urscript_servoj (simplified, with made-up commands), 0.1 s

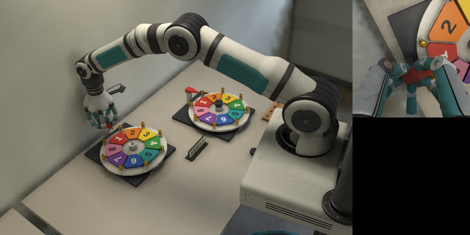R joints 0 62 58 0 60 -95, 761 1 94, 1 0 -100, -10 100 0, 22, tips 0 -17 145, 21 -8 145, 12 19 146, -10 15 146, -19 -6 145. Torso joints 709. Base. Camera 13 726 912, 40 -67 -63, -89 -46 -7
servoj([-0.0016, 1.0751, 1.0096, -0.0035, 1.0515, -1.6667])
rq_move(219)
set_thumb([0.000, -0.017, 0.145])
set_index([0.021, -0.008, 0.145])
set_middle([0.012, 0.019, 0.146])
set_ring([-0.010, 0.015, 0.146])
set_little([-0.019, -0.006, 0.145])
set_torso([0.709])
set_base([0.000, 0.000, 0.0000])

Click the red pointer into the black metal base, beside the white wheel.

servoj([-0.0020, 1.0991, 1.0031, -0.0039, 1.0403, -1.6665])
rq_move(244)
set_thumb([0.000, 0.001, 0.133])
set_index([-0.003, 0.001, 0.129])
set_middle([-0.003, -0.005, 0.128])
set_ring([0.007, -0.009, 0.127])
set_little([0.008, 0.002, 0.127])
set_torso([0.707])
